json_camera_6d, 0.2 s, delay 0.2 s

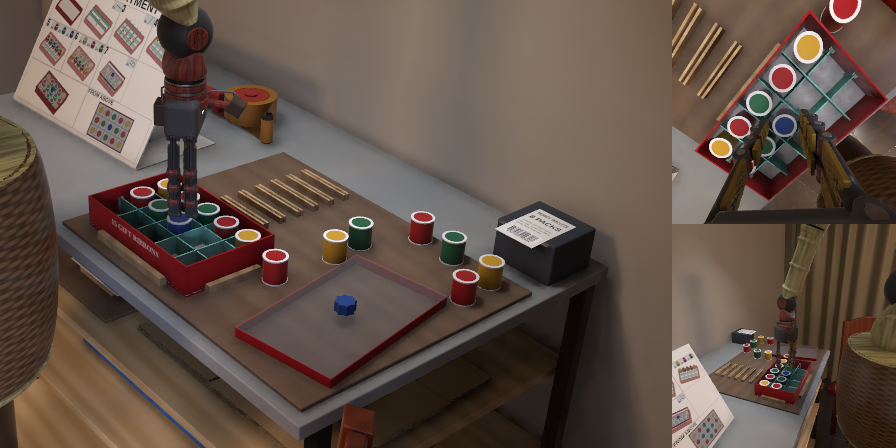R -239 -43 1731, -6 87 49, -6 49 -87, 44. Base. Camera 913, 7 -87 -49
{"arm": {"position": [-0.239, -0.043, 1.731], "rotation": [0.997, 0.081, -0.018, -0.056, 0.486, -0.872], "gripper": 0.044}, "base": [0.000, 0.000, 0.000]}

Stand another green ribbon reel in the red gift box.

{"arm": {"position": [-0.139, -0.045, 1.731], "rotation": [0.993, 0.107, -0.044, -0.090, 0.478, -0.873], "gripper": 0.053}, "base": [0.000, 0.000, 0.000]}
